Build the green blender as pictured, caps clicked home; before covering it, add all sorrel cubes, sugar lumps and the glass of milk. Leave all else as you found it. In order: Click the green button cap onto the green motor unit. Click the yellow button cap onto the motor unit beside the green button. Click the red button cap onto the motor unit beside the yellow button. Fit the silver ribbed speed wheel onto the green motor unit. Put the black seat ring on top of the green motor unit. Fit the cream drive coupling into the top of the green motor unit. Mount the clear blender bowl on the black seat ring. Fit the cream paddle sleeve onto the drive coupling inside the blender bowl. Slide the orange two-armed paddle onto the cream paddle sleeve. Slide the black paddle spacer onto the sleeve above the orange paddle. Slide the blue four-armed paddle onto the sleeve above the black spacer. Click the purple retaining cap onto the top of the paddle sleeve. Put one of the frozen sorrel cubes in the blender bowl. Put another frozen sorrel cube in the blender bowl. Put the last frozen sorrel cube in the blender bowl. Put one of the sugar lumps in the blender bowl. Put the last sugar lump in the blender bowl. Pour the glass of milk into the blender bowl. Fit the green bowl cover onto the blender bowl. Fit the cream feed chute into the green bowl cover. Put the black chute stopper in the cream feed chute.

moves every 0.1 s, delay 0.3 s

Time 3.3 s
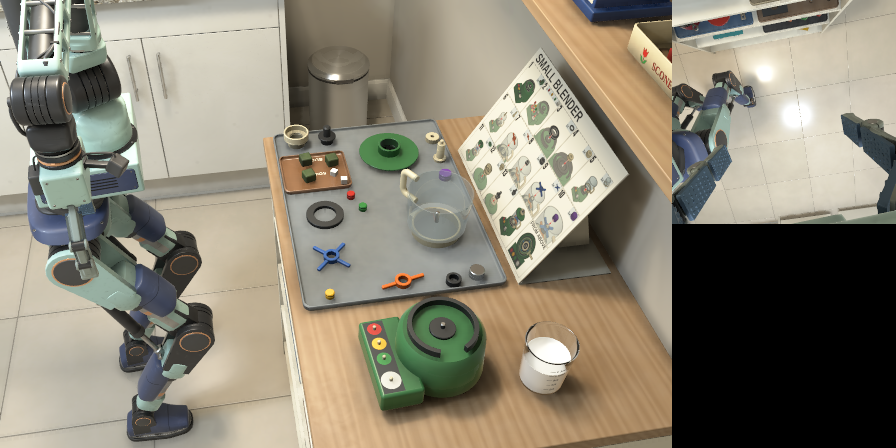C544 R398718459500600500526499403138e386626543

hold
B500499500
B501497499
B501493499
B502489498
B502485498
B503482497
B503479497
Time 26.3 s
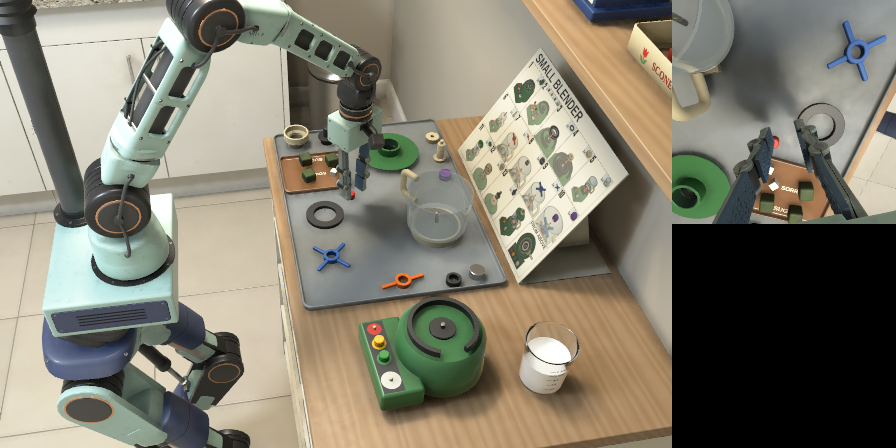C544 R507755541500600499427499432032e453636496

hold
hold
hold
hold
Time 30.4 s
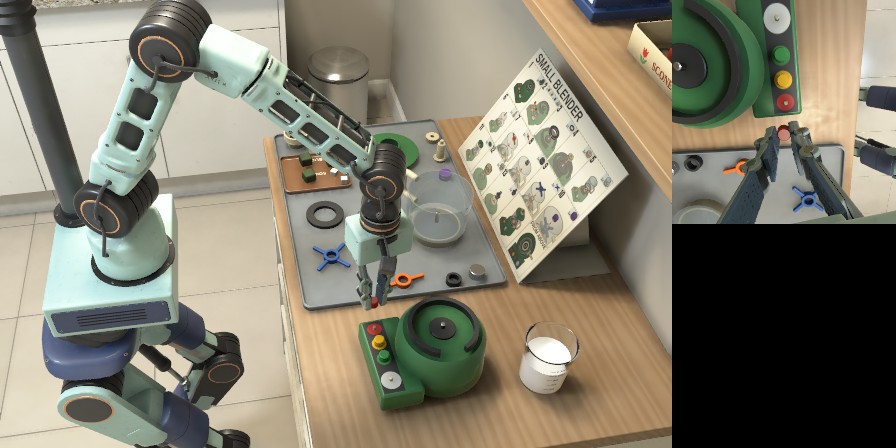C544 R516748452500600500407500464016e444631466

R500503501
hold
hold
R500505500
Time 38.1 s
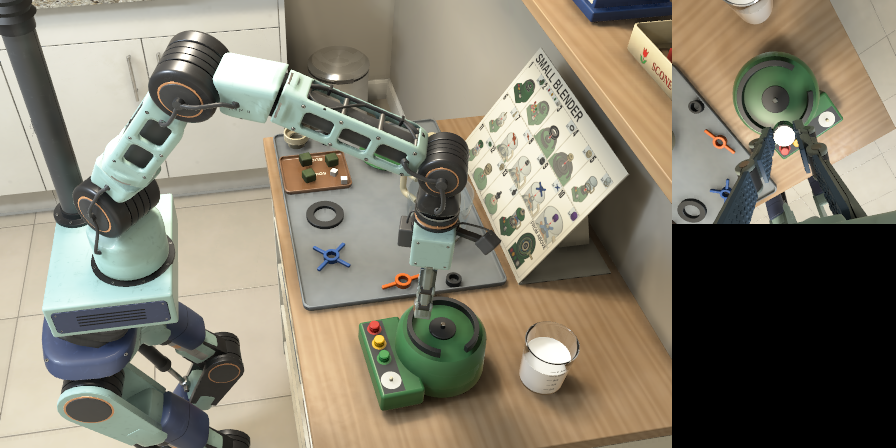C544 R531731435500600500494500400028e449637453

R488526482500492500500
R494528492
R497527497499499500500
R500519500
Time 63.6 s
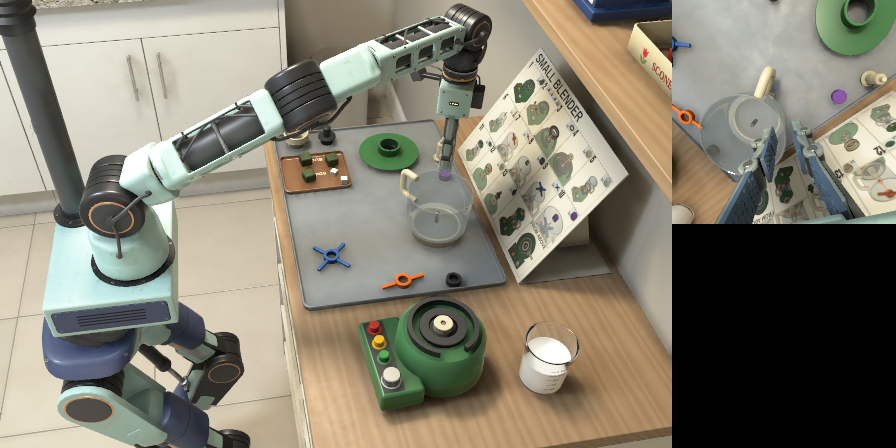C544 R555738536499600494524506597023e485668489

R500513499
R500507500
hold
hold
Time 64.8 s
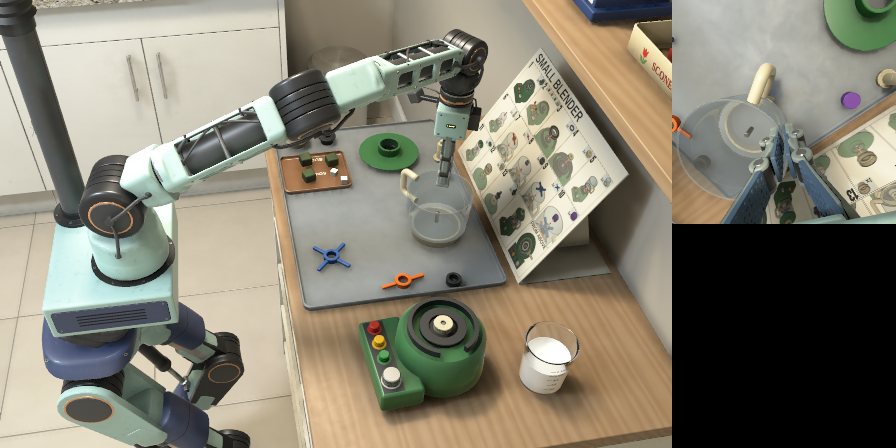C544 R555747536499600494524506597004e486670487

R499493495e500498493
R498487489500501500500
R498484484500511500500
R496486482499521501500
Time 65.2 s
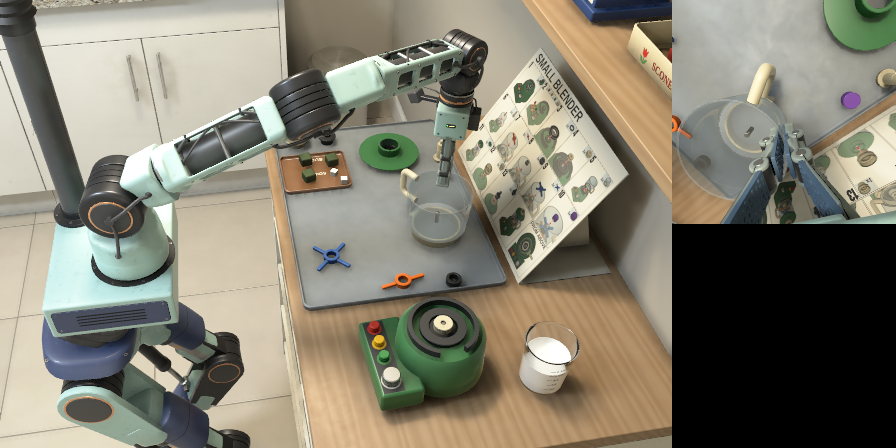C544 R554747535499600494523506597004e486670486

R496486478499526501500
R495485474499528500500
R495485471499528500500
R494486471499527501500
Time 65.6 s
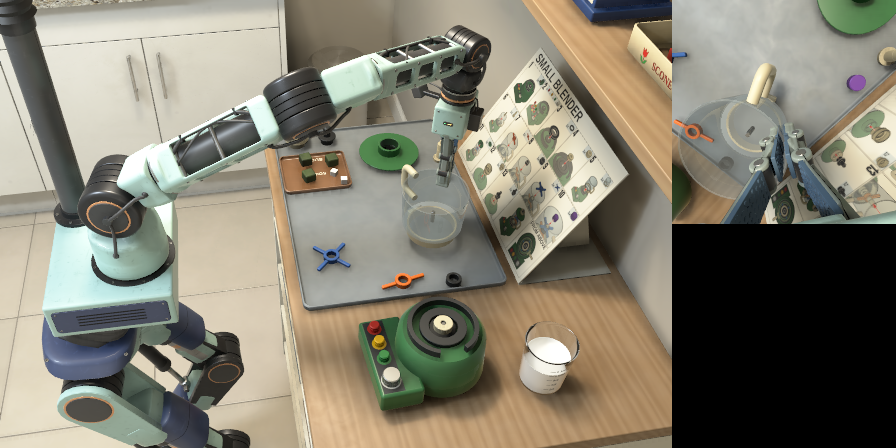C544 R553741527497600495548506587004e484665480

R495486471499527501500
R494485470499528501500
R494485471499528501500
R494486471499527501500
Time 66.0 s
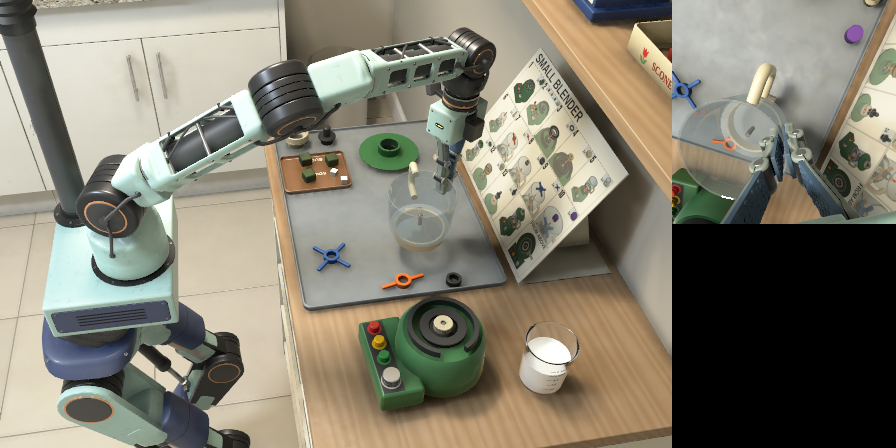C544 R551735515495600497580506560004e479658473

R495486471499527501500
R495487470499527501500e488491485
R495488471500527501500e488491486
R494488470500527501500e487490489
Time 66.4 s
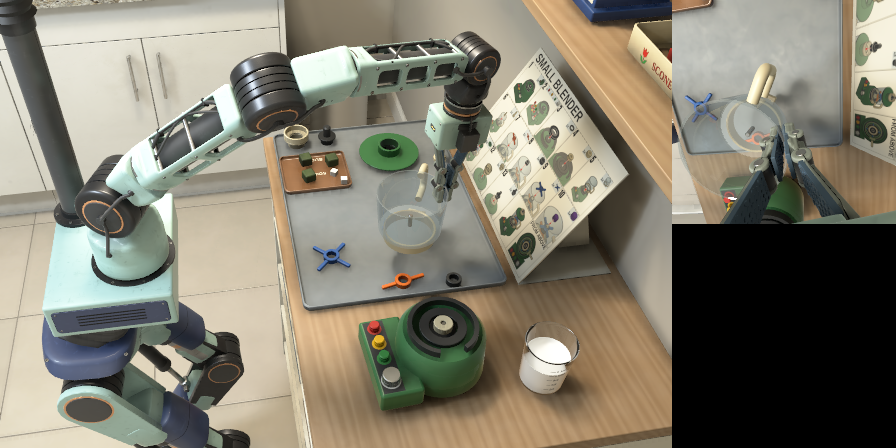C544 R548729502494600499598506521004e473651468

R494488471499527501500
R495490471499527501500
R495491471499527501500
R494491471500527501500
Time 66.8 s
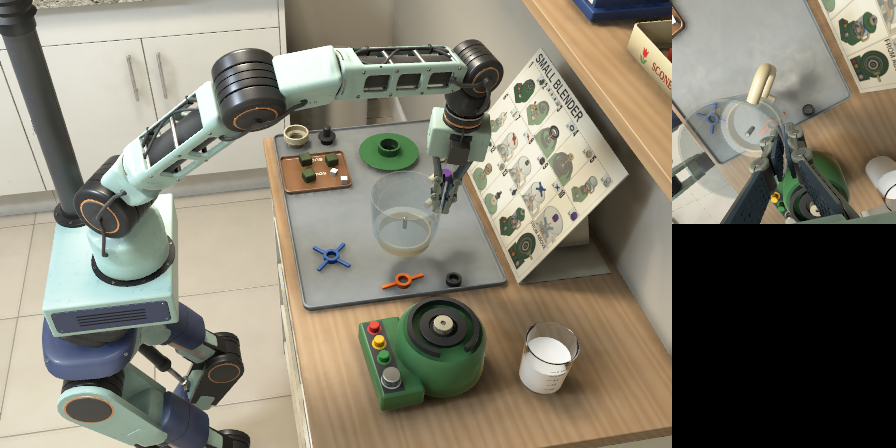C544 R546724489494600502598507479004e467647462

R494491470500527501500
R495492471500527501500
R495493470500527501500
R494493471500527501500
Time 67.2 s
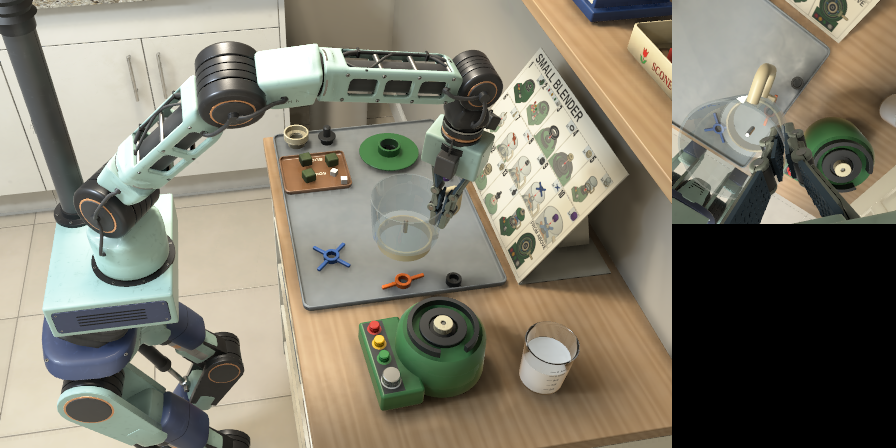C544 R543720476494600504581507442004e461643459

R494494471500528501500
R495494470500527500500
R495495470500527500500
R494495470500527500500
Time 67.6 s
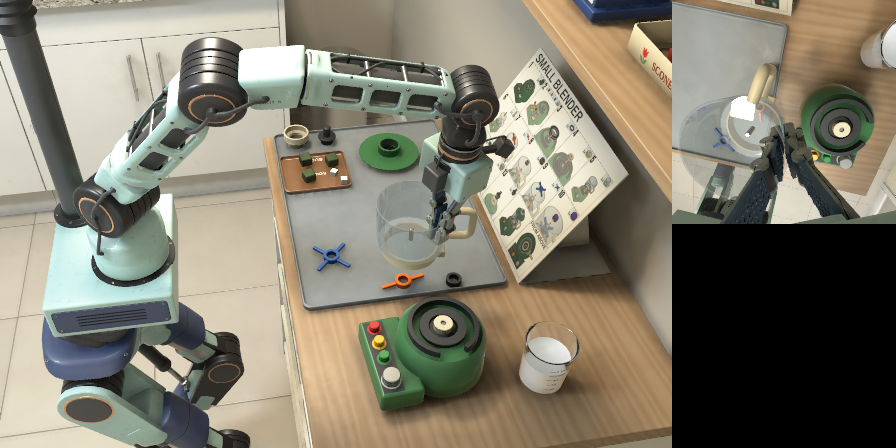C544 R541717463496600507550508414004e457640457

R494497471500527501500e491497492
R495497470500528501500
R495496470501527500500
R495496471501527500500
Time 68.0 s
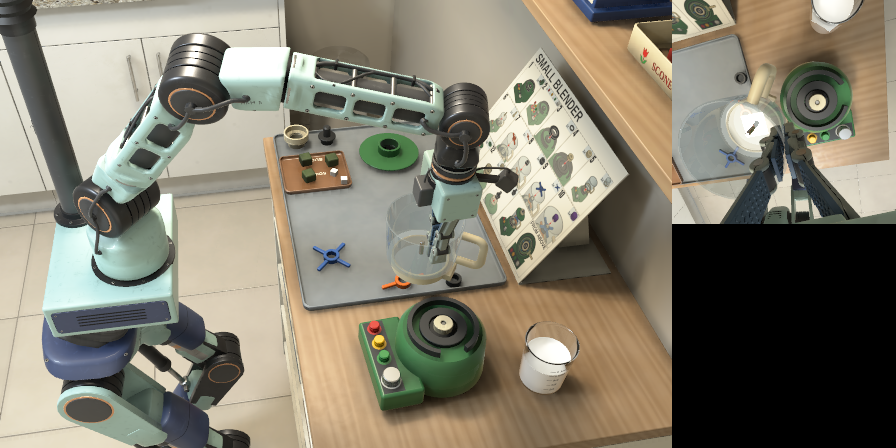C544 R538716450499600508510508401004e453638454

R494496472500527500500
R495498475500527500500
R495498478500527500500
R497499480500525500500
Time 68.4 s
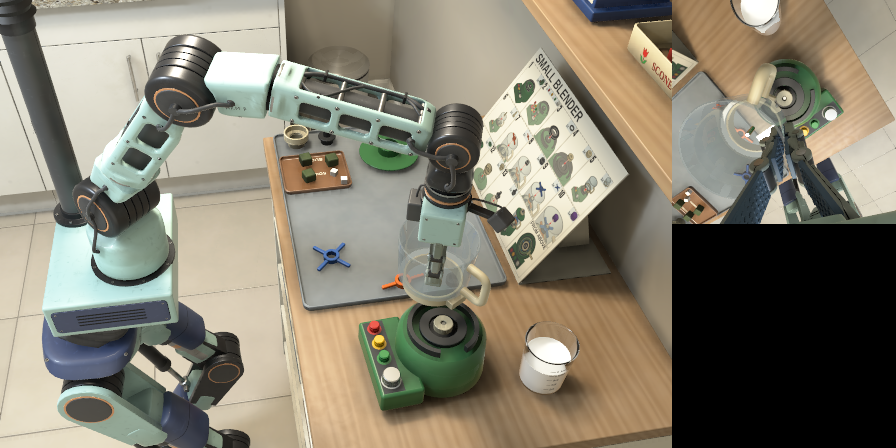C544 R536715437503600508469509405004e450637452

R498504484500515500500
R498510487
R498510493
R499506498
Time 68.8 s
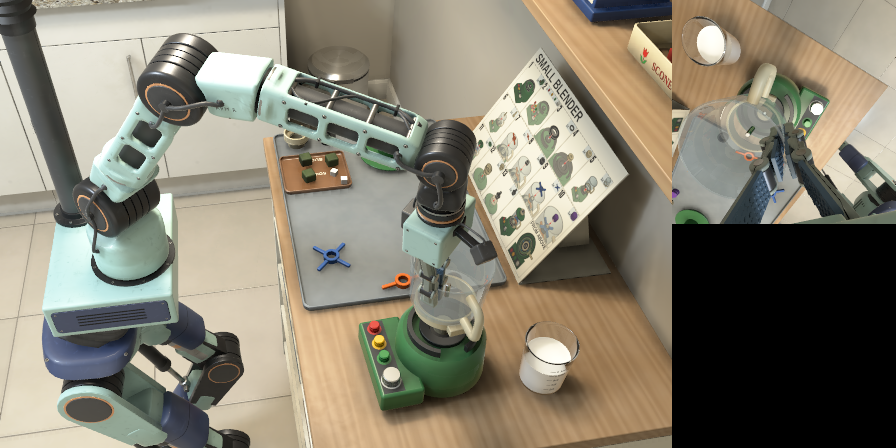C544 R535715429505600507439508421004e449637452

hold
R500500500
hold
hold
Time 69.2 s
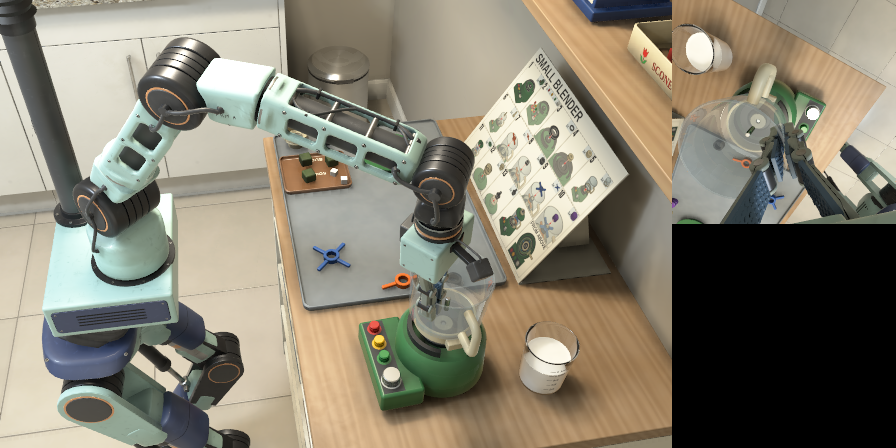C544 R534719427505600507439508421004e449637451

R499503501500501499500
R499507502500501498500
R499507501
R499505500
R500505500
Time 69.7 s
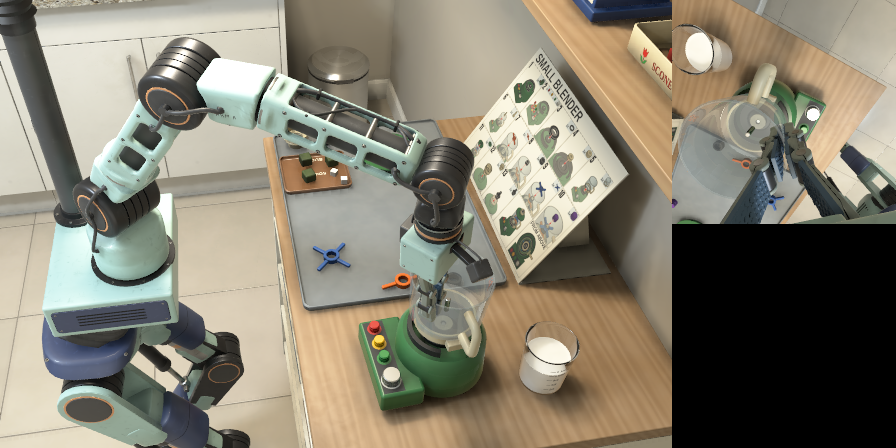C544 R534720427506600506438508422004e449637451

R500505500
hold
R500500500
hold
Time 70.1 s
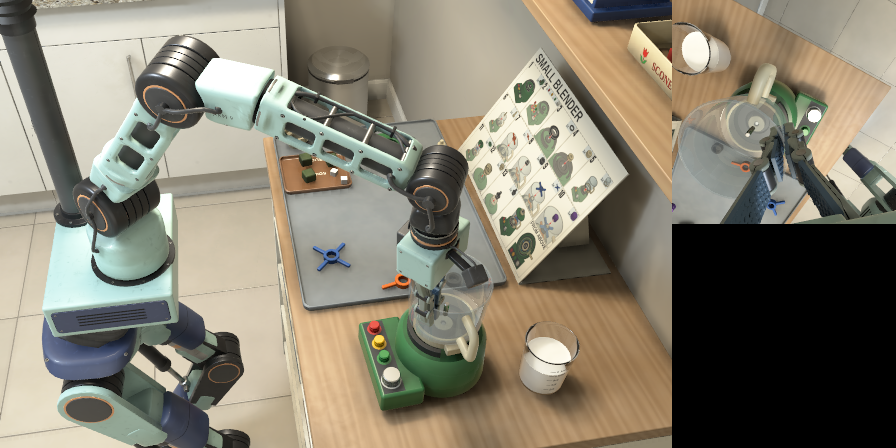C544 R534723427506600506439509422004e449637451

hold
R500503500
R500506500500500500510
R500505500
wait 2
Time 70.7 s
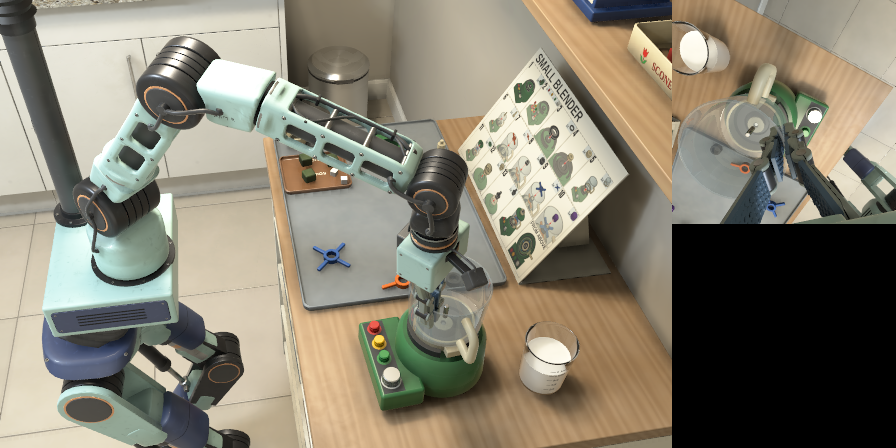C544 R534725427506600506439509422004e449637451

R499498500
R500488500
R500476500
R500461500
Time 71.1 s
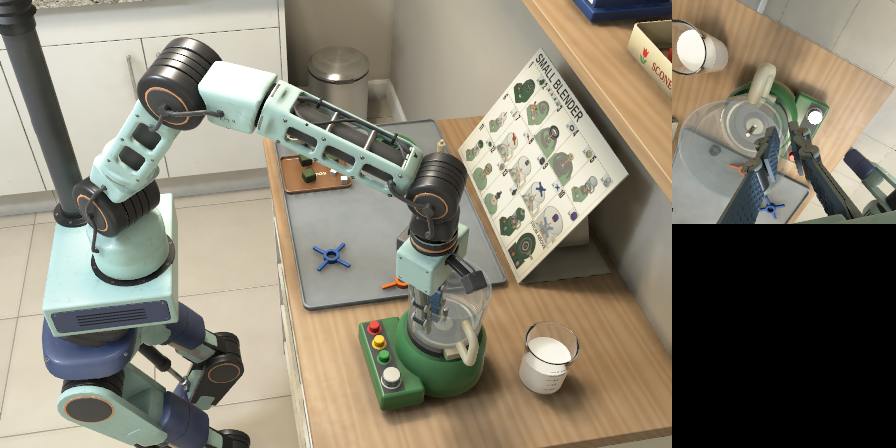C544 R534725427506600506439509422016e449637451

R500450502
R502448512500503501500
R504456525501506501515
R507479541502510502500e502498512
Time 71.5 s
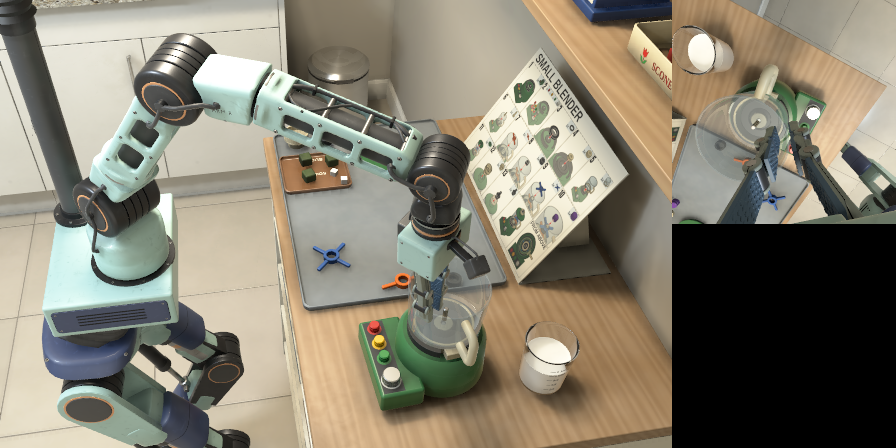C544 R534712427507600506439509422016e447635453

R508505553502514503500e503498514
R510519559502515503500
R510520560502515503500
R508519557502515503500
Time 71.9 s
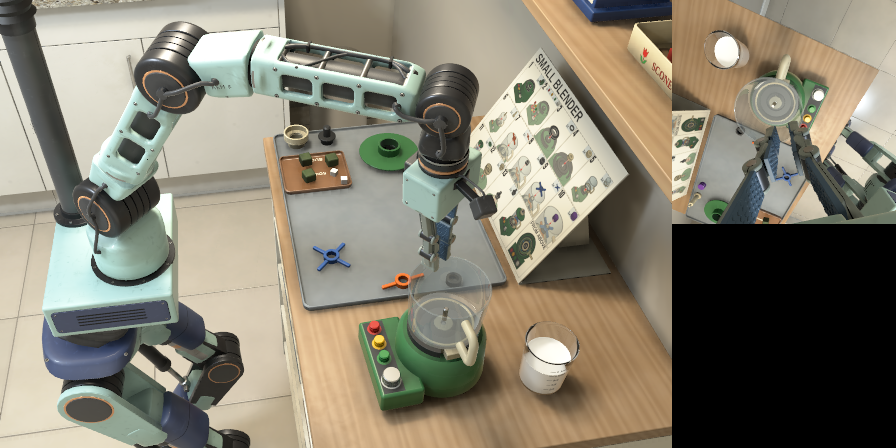C544 R536698440506600507430509429016e448634458

R509519556502515502500
R509520558503514502500
R509520558503514502500
R509520558503515502500
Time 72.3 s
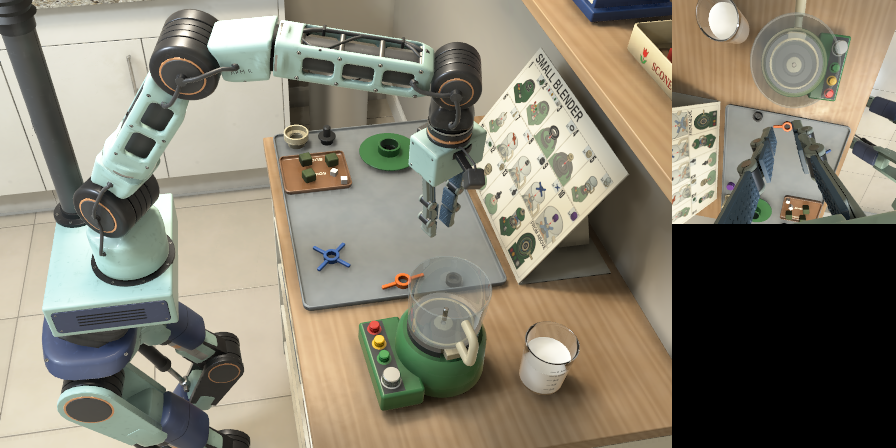C544 R540707466503600509415507448031e452634466

R509519558502515502500
R509520557503515502500
R510520557503515501500e515510516
R509519556503514501500
